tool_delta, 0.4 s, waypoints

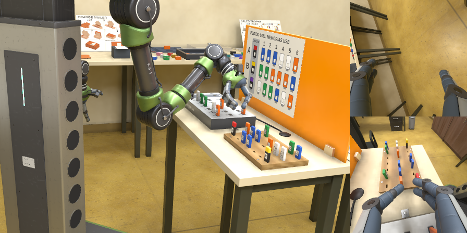R 251 391 1355, 10 63 -77, -97 -10 -20, 18, tips 0 -18 145, 12 17 147, -12 17 147. L -372 563 1813, 27 69 67, -26 72 -64, 126, tips 0 75 145, 12 -74 147, -12 -74 147. Base. Camera 1263, 2 31 95, 100 -5 0

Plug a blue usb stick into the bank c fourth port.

R530473582505500500499t500501500i500500500m500499500 L499500500499500500500 B500500500
